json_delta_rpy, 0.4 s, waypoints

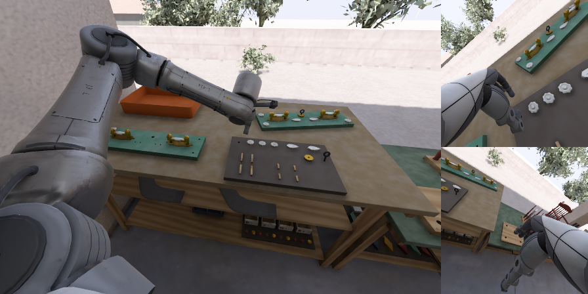R 502 -453 254, 0 0 -100, 100 0 0, 104, tips 9 -10 133, 25 112 135, 7 113 135, -11 113 131. L 711 245 89, 0 1 -100, -94 -35 0, 20, tips 16 -26 122, 17 -76 124, 7 -47 80, -11 -43 71. Base. Head 29 39. Camera 129 40 481, 68 38 -63, 49 -87 0

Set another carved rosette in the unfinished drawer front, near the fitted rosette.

{"right": {"position": {"x": -0.3, "y": 1.1, "z": 0.7}}, "left": {"position": {"x": 2.4, "y": -7.3, "z": -21.0}, "rotation": {"roll": 0.0, "pitch": 0.0, "yaw": -0.5}, "thumb": {"thumb_x": -0.2, "thumb_y": 0.0, "thumb_z": 0.0}, "index": {"index_x": -0.2, "index_y": -0.3, "index_z": 0.0}, "middle": {"middle_x": 0.0, "middle_y": -0.3, "middle_z": -0.2}, "ring": {"ring_x": 0.0, "ring_y": -0.4, "ring_z": -0.2}}, "base": {"forward": 0.0, "left": 0.1, "turn_left": 0.0}, "head": {"pan": -0.1, "tilt": 0.0}}
